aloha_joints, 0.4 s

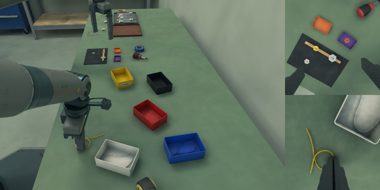R joints 27 116 -58 143 90 -56 78, 236 -476 13, -7 9 -99, -72 -69 -2, 2. L joints 97 7 -87 67 -85 97 -119, 691 -15 151, 0 0 -100, 0 -100 0, 128. Torso joints 620. Camera 67 -934 587, 56 55 -62, 70 -71 1
[1.696, 0.127, -1.514, 1.175, -1.484, 1.685, -2.084, 1.00, 0.478, 2.019, -1.007, 2.488, 1.579, -0.969, 1.365, 0.01, 0.620]

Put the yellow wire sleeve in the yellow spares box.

[1.697, 0.126, -1.514, 1.172, -1.484, 1.685, -2.086, 1.00, 0.476, 1.998, -0.953, 2.488, 1.603, -1.010, 1.404, 0.00, 0.620]
